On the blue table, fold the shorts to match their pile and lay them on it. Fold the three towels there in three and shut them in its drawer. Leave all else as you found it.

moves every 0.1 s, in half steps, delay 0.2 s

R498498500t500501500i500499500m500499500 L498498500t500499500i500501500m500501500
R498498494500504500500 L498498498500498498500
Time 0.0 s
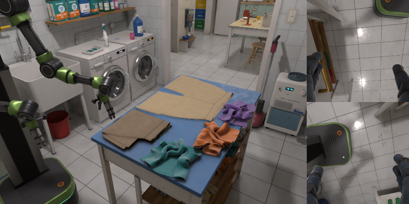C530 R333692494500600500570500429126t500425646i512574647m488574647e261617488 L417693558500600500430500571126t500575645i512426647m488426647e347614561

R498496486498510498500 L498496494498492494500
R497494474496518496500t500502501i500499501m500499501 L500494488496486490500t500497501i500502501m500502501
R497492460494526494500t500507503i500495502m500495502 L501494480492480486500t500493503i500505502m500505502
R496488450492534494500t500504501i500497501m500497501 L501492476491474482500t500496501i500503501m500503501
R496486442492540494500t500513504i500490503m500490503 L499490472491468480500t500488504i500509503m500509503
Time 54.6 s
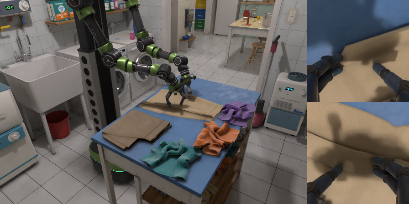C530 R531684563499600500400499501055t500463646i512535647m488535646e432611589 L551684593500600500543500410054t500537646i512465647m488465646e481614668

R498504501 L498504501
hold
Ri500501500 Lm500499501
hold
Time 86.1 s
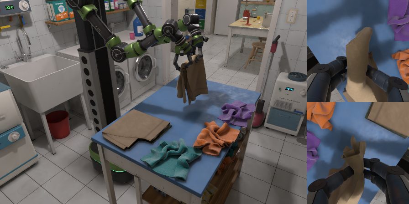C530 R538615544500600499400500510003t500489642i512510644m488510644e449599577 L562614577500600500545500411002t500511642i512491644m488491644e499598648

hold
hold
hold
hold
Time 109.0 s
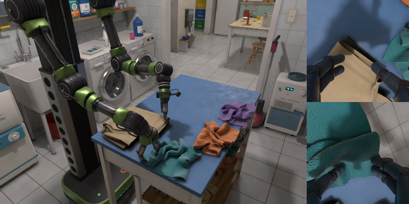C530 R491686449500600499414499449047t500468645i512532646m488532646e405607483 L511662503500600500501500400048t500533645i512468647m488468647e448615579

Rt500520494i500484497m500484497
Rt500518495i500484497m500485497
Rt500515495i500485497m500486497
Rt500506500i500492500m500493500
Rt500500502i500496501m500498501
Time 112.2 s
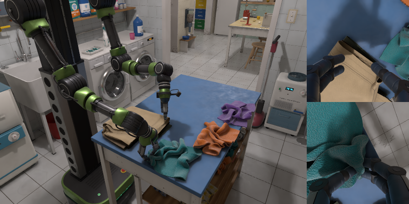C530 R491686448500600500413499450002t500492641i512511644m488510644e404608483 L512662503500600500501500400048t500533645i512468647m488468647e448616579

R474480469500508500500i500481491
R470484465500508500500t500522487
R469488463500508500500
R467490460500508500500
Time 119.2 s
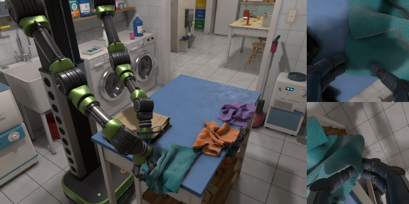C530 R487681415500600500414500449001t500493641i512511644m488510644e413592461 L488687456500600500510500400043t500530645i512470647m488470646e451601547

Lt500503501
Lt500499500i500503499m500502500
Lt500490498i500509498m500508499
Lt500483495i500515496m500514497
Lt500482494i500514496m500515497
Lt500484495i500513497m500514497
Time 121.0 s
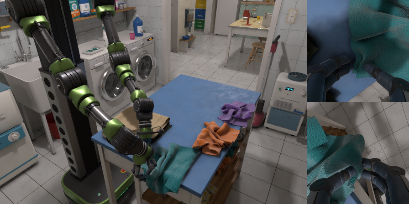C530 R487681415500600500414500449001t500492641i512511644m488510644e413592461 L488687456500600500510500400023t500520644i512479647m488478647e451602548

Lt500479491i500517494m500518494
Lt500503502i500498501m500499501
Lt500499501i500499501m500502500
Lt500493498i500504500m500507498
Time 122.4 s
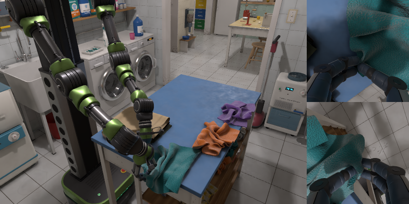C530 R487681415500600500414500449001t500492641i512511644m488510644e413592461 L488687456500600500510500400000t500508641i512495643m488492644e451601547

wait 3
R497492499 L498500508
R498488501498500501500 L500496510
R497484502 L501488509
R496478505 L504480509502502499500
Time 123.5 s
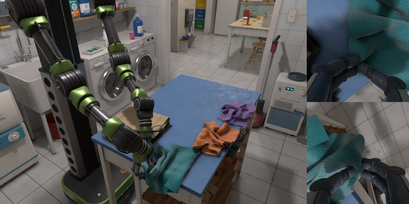C530 R487678416499600500414499449001t500492641i512511644m488510644e412595463 L488684456500600500509500400000t500507641i512495643m488494643e451602549

R494474509 L505464507
R496476508 L506466505
R497480507 L505472504t500478487m500517491
R496486505 L503480505500502500500
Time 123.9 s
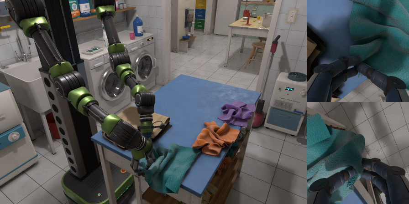C530 R486674417499600500414499449001t500492641i512511644m488510644e409597466 L489678456500600500507500400000t500507641i512495643m488494643e450604550

R498490504 L501488504
hold
hold
hold
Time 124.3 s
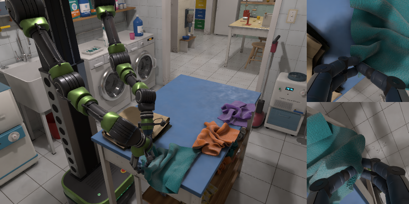C530 R486672417499600500414499449001t500492641i512511644m488510644e408599467 L490675457500600500506500400000t500507641i512494643m488494643e451604551

hold
R502490503 L508488502499502498500
R506480505499498498500 L517478503
R511466509498496497500 L532462504498506497500
R515456514497496495500 L542452508498508497500
R519446516497494495500 L552440508497510495500
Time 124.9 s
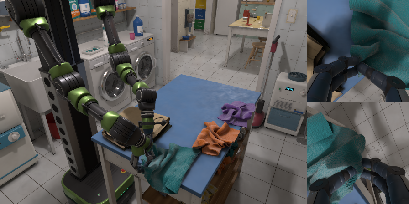C530 R486670417500600499414499449001t500492641i512511644m488510644e408599467 L492673457500600500505500400000t500507641i512494643m488494643e451604551

R521438520497494495500 L557432509498512494500
R522434521497494495500 L557426509498512494500
R522430521497494495500 L556424510498514494500
R522428521497494495500 L552422512497514495500
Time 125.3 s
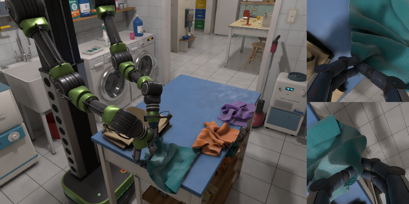C530 R489663419502600498416501446001t500492641i512510644m488510644e408600469 L499665457503600498500498400000t500507641i512494643m488494643e454603551

R523426523497492495500 L551420513497514495500
R523424526495494493500 L547420516495512493500
R521424527495494493500 L544420518497512492500
R521422527494496492500 L541418520496510491500
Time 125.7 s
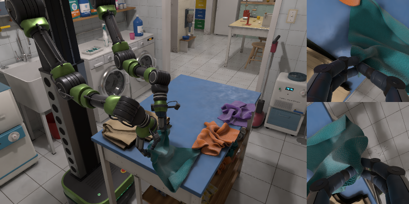C530 R493652422505600496418502443001t500492641i512510644m488510644e409600470 L508652458506600496493497400000t500506641i512494643m488494643e458601551

R521420530493496490500 L542416522495510489500
R522416531492496489500 L540416523494510487500
R522414531492498489500 L540416523494510487500
R523412533492498489500m500481491 L538414523494510487500
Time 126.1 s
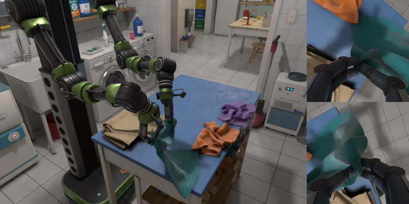C530 R497639426510599493419504441001t500492641i512510644m488510644e410601472 L515639461510599493486495401000t500506641i512494643m488494643e461600551

R521412534493498490500 L535412522495508489500
R520412532492496491500 L530412523495510489500
R519410531490498490500 L527412525495508489500
R518410529492498489500 L523410526494508487500
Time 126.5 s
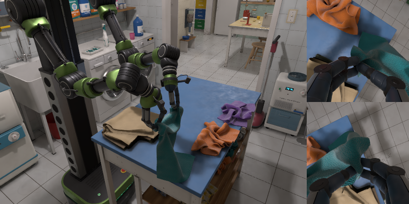C530 R501625431516598488420506440000t500492641i512510644m488509644e411601474 L522625464517598489480492402000t500506641i512494643m488494643e464599552

R514410527492498489500 L518410526494506487500
R514410527492498489500 L514410527493506486500
R513410525491498487500 L513410525493504486500
R512408524491500487500 L512410524493504486500
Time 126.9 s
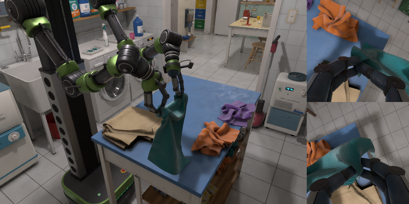C530 R504611436522596484422508439000t500492641i512510644m488509644e414599475 L527611468523596484475490404000t500506641i512494643m488494643e467598552

R512408524491500487500 L510408522494502487500
R510408522491500487500 L510408522494502487500
R509410520491500487500 L509408520494502487500
R508414519492500489500 L508414519494502487500
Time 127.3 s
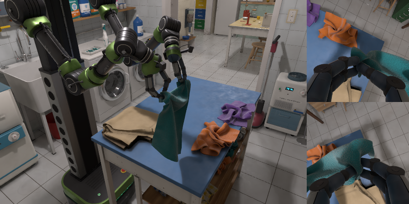C530 R507596439529593479422510438000t500492641i512510644m488509644e417597476 L529596472530593480472488405000t500506641i512494643m488494643e469596552

R505422518492500489500 L504422517492502489500
R505436514494500492500 L504436512494502492500i500517491
R502452510495500493500 L501454509495502493500
L501470504
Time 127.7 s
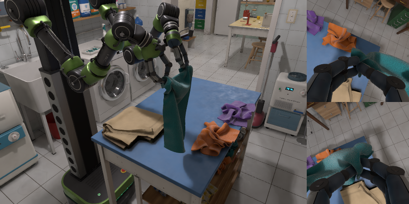C530 R509582442535590475423513437000t500493641i512510644m488509644e421594476 L531582474536590476470487406000t500506641i512494643m488494643e472593550

R499486503 L498486504
hold
hold
R497498502
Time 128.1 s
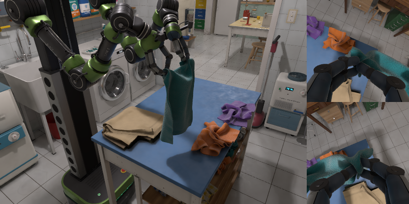C530 R509576443538589473424514437000t500493641i512510644m488509644e423592475 L531576475539588473469486406000t500506641i512494643m488494643e474592549

hold
hold
hold
hold
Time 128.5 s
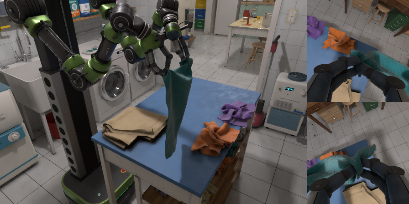C530 R509576443538589473424514437000t500493641i512510644m488509644e423592475 L531576475539588474469486406000t500506641i512494643m488494643e474592549

hold
hold
hold
hold
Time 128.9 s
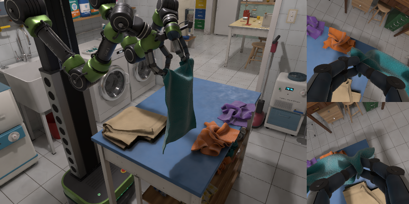C530 R509576443538589473424514437000t500493641i512510644m488509644e423592475 L531576475539588474469486406000t500506641i512494643m488494643e474592549

hold
hold
hold
hold
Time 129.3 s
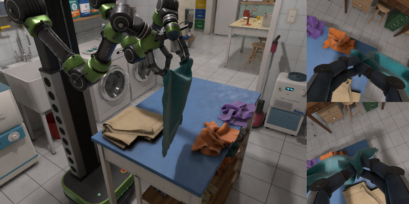C530 R509576443538589473424514437000t500493641i512510644m488509644e423592475 L531576475539588474469486406000t500506641i512494643m488494643e474592549

hold
hold
hold
hold
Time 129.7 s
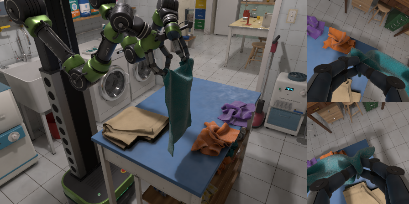C530 R509576443538589473424514437000t500493641i512510644m488509644e423592475 L531576475539588474469486406000t500506641i512494643m488494643e474592549

hold
hold
hold
hold
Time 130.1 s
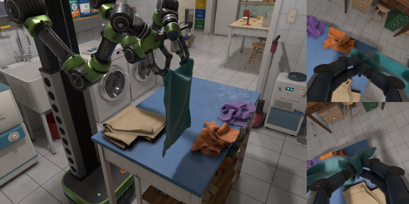C530 R509576443538589473424514437000t500493641i512510644m488509644e423592475 L531576475539588474469486406000t500506641i512494643m488494643e474592549

hold
hold
hold
hold
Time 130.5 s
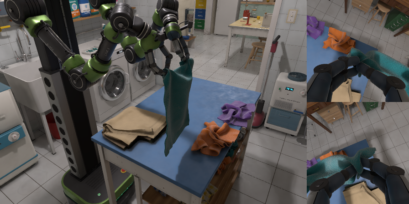C530 R509576443538589473424514437000t500493641i512510644m488509644e423592475 L531576475539588474469486406000t500506641i512494643m488494643e474592549

hold
hold
hold
hold
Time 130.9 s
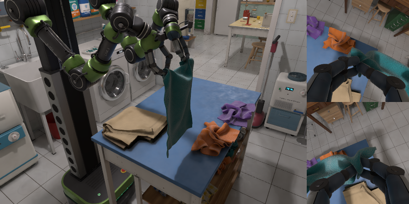C530 R509576443538589473424514437000t500493641i512510644m488509644e423592475 L531576475539588474469486406000t500506641i512494643m488494643e474592549

hold
hold
hold
hold
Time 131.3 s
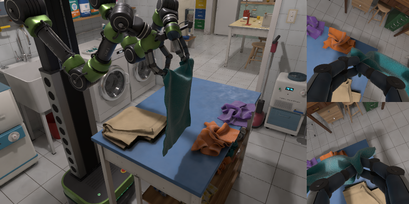C530 R509576443538589473424514437000t500493641i512510644m488509644e423592475 L531576475539588474469486406000t500506641i512494643m488494643e474592549

hold
hold
hold
hold
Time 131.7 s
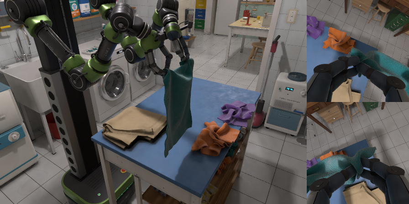C530 R509576443538589473424514437000t500493641i512510644m488509644e423592475 L531576475539588474469486406000t500506641i512494643m488494643e474592549

hold
hold
hold
hold
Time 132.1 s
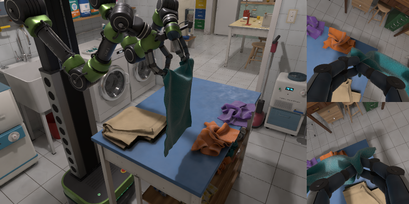C530 R509576443538589473424514437000t500493641i512510644m488509644e423592475 L531576475539588474469486406000t500506641i512494643m488494643e474592549

hold
hold
hold
hold
hold
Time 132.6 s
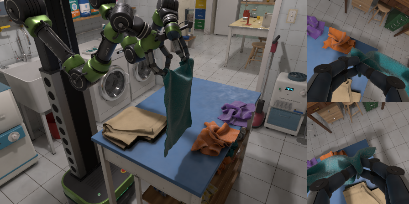C530 R509576443538589473424514437000t500493641i512510644m488509644e423592475 L531576475539588474469486406000t500506641i512494643m488494643e474592549

hold
hold
B500501500
B500506500
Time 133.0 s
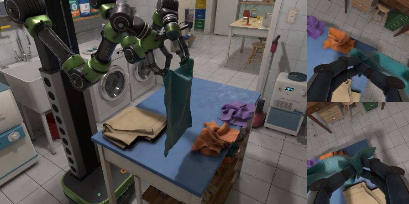C530 R509576443538589473424514437000t500493641i512510644m488509644e423592475 L531576475539588474469486406000t500506641i512494643m488494643e474592549

L499498503 B500515500
B500525500
B501533500
B501541500
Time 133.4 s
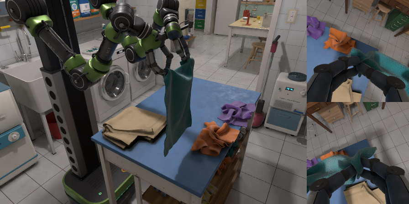C530 R511576445538589474424514437000t500493641i512510644m488509644e425592477 L533576477539588474469486406000t500506641i512494643m488494643e475592552

B500549500
B500555499
B500560499
B501564500
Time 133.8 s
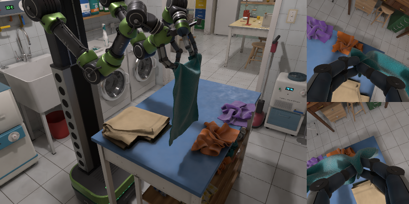C530 R524576464538589473423514437000t500493641i512510644m488509644e437592496 L546576495539588474469486406000t500506641i512494643m488494643e488592570

B500567500
B501569500
B500569500
B501569500
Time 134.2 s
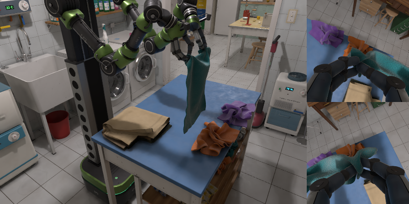C530 R537576483538589473423514437000t500493641i512510644m488509644e449592512 L559576515539588474468486406000t500506641i512494643m488494643e500592586

B500567500
B501563499
B500558499
B500553500
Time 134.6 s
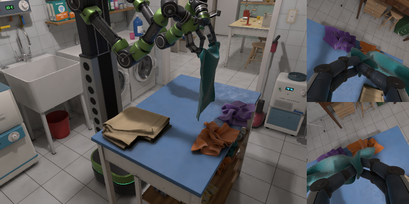C530 R556576509538589473423513437000t500493641i512510644m488509644e469592541 L578576541538588473468485406000t500506641i512494643m488494643e520592615

B500547500
B501540500
B500532500
B500523500
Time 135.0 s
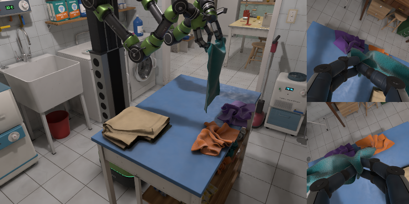C530 R566576524538589473423513437000t500493641i512510644m488509644e478592554 L588576556538588473468485406000t500506641i512494643m488494643e529592628

B500513500
hold
hold
hold
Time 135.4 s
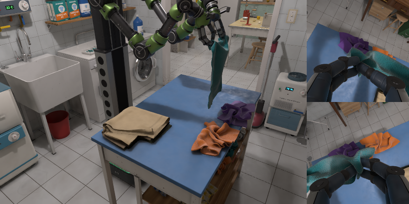C530 R571576531538589473423513437000t500493641i512510644m488509644e484592562 L593576563538588473468485406000t500506641i512494643m488494643e535592636

hold
hold
hold
hold
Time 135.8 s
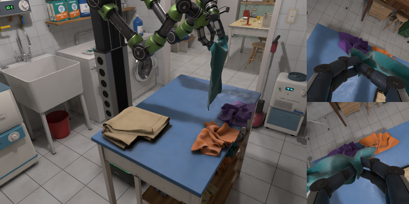C530 R570576530538589473423514437000t500493641i512510644m488509644e484592562 L592576561539588474468486406000t500506641i512494643m488494643e535592636

hold
hold
hold
hold
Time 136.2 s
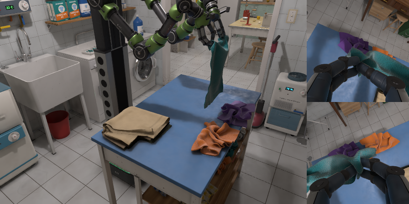C530 R571576530538589473423514437000t500493641i512510644m488509644e484592562 L593576562539588473468486406000t500506641i512494643m488494643e535592636

hold
hold
hold
hold
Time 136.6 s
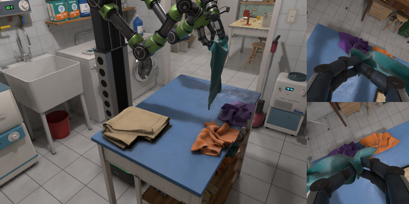C530 R570576530538589473423514437000t500493641i512510644m488509644e484592562 L592576562539588473468486406000t500506641i512494643m488494643e535592636

hold
hold
hold
hold
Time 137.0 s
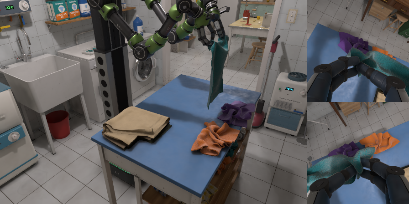C530 R570576530538589473423514437000t500493641i512510644m488509644e484592562 L593576562539588473468486406000t500506641i512494643m488494643e535592636

hold
hold
hold
hold
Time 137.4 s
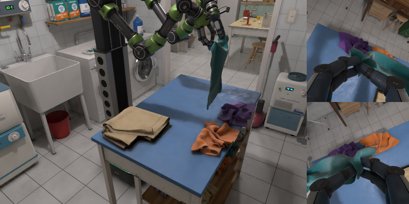C530 R570576530538589473423514437000t500493641i512510644m488509644e484592562 L593576562539588473468486406000t500506641i512494643m488494643e535592636

hold
hold
hold
hold
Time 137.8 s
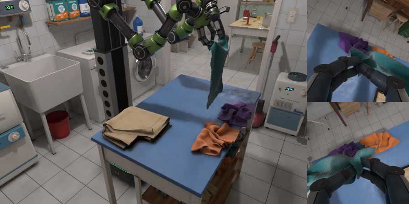C530 R570576530538589473423514437000t500493641i512510644m488509644e484592562 L593576562539588473468486406000t500506641i512494643m488494643e535592636

hold
hold
hold
R497508507501500502500 L499508508501500502500
